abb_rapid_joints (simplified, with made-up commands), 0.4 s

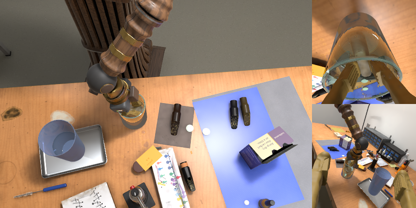R joints 146 73 38 139 26 -9 70, 382 -113 1258, 38 92 -11, 93 -37 5, 100. L joints 117 20 32 90 -68 -62 150, 502 256 966, -5 31 -95, -99 -16 0, 15. Torso joints 477. Camera 787 382 1774, -36 -8 -93, -19 98 -1
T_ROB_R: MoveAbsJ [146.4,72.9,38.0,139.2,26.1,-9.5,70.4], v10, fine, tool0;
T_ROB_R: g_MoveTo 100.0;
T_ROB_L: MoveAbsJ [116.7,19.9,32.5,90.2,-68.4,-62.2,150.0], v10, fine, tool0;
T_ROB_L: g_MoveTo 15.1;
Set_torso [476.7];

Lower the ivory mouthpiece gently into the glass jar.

T_ROB_R: MoveAbsJ [146.4,72.9,38.0,139.1,26.1,-9.6,70.4], v10, fine, tool0;
T_ROB_L: MoveAbsJ [115.4,20.4,33.5,89.8,-69.8,-62.6,150.5], v20, fine, tool0;
T_ROB_L: g_MoveTo 9.6;
